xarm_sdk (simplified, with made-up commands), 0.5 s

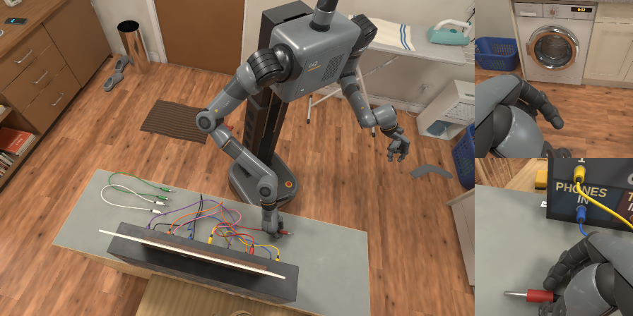R 458 -332 21, 31 40 -86, 61 -78 -14, 4, tips 17 32 123, 25 62 124, 6 44 74, -13 40 66. L 482 239 167, 48 -30 -83, -35 -93 14, 12, tips 17 -27 123, 25 -66 125, 6 -44 75, -13 -40 67. Base. Camera 594 -684 1076, -43 31 -85, 52 85 5
right.set_servo_cartesian([457.8, -331.6, 21.1, -170.9, -29.0, 33.2])
right.set_gripper_position(35)
right.move_thumb(16.9, 32.2, 123.2)
right.move_index(24.8, 61.7, 124.1)
right.move_middle(5.6, 43.7, 74.3)
right.move_ring(-13.1, 40.1, 66.0)
left.set_servo_cartesian([482.0, 239.3, 166.7, 170.3, -33.1, -15.2])
left.set_gripper_position(105)
left.move_thumb(17.2, -26.6, 123.2)
left.move_index(25.2, -66.1, 124.6)
left.move_middle(5.6, -43.8, 74.6)
left.move_ring(-13.1, -40.2, 66.8)
base.move(0.0, 0.0, 0.0)

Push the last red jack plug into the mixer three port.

right.set_servo_cartesian([459.5, -329.5, 12.5, -170.8, -29.0, 33.1])
right.set_gripper_position(63)
right.move_thumb(16.9, 29.7, 123.4)
right.move_index(24.9, 62.2, 125.2)
right.move_middle(5.6, 43.8, 75.2)
right.move_ring(-13.1, 40.2, 66.9)
left.set_servo_cartesian([481.9, 239.1, 166.8, 170.3, -33.1, -15.2])
left.move_thumb(16.7, -26.0, 123.1)
left.move_index(25.3, -66.0, 124.6)
left.move_middle(5.6, -43.7, 73.9)
left.move_ring(-13.3, -39.8, 66.6)
